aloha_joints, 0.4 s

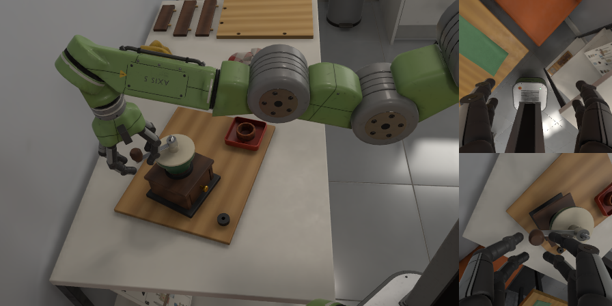R joints 41 47 46 12 123 140 -88, 508 -587 194, -9 1 -100, -99 13 9, 40, tips 19 -26 146, 18 29 147, -18 20 146, -18 -19 146. L joints -30 9 76 23 126 140 -113, 512 -57 146, 0 0 -100, 0 -100 0, 126, tips 18 74 147, 18 -74 147, -18 -74 147, -18 74 147. Torso joints 750. Base. Camera 644 -6 832, -35 -56 -76, -80 59 -7
[-0.531, 0.163, 1.332, 0.409, 2.201, 2.443, -1.978, 1.00, 0.018, 0.074, 0.147, 0.018, -0.074, 0.147, -0.018, -0.074, 0.147, -0.018, 0.074, 0.147, 0.715, 0.814, 0.801, 0.213, 2.149, 2.437, -1.539, 0.32, 0.019, -0.026, 0.146, 0.018, 0.029, 0.147, -0.018, 0.020, 0.146, -0.018, -0.019, 0.146, 0.750, 0.000, 0.000, 0.000]

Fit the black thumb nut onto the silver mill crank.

[-0.531, 0.161, 1.342, 0.400, 2.204, 2.440, -1.977, 1.00, 0.018, 0.074, 0.147, 0.018, -0.074, 0.147, -0.018, -0.074, 0.147, -0.018, 0.074, 0.147, 0.708, 0.797, 0.976, 0.135, 2.019, 2.602, -1.666, 0.29, 0.018, -0.027, 0.147, 0.018, 0.026, 0.147, -0.018, 0.026, 0.147, -0.018, -0.027, 0.147, 0.750, 0.000, 0.000, 0.000]
